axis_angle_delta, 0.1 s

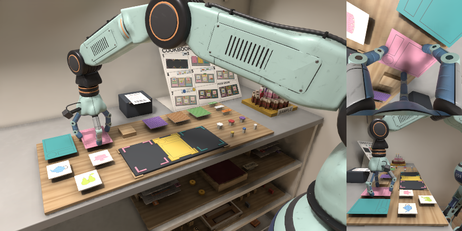R 652 115 42, 0 0 -100, 97 -26 0, 84, tips 0 -47 146, 45 25 146, -45 25 146. Base. Camera -17 427 460, 63 -65 -44, -71 -70 2

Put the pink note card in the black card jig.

position: -0.1 0.0 0.8; rotation: -0.47 0.87 0.14 0.1; gripper: 6.9; thumb: 0.0 0.6 0.0; index: -1.5 -0.7 -0.2; middle: 1.5 -0.7 -0.2
